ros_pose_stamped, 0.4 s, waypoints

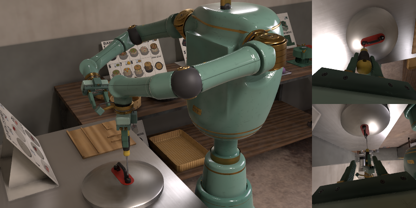R 440 -266 268, 9 87 -48, -99 2 -16, 50. L 444 -5 227, 1 0 -100, -46 -89 0, 33. Base. Camera 874 1126 913, -40 -82 -41, -89 46 -3
right_pose: {position: {x: 0.4404, y: -0.2661, z: 0.2681}, orientation: {x: -0.633, y: 0.585, z: 0.303, w: 0.407}}
right_gripper: {position: 0.0498}
left_pose: {position: {x: 0.4437, y: -0.0049, z: 0.2271}, orientation: {x: 0.972, y: -0.234, z: 0.004, w: 0.001}}
left_gripper: {position: 0.0326}
base: {forward: 0.0000, left: 0.0000, turn_left: 0.000}

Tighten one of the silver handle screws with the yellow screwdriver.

right_pose: {position: {x: 0.4403, y: -0.2663, z: 0.2679}, orientation: {x: -0.633, y: 0.585, z: 0.303, w: 0.408}}
left_pose: {position: {x: 0.4458, y: -0.0057, z: 0.2270}, orientation: {x: 0.975, y: 0.224, z: 0.000, w: 0.003}}
left_gripper: {position: 0.0000}
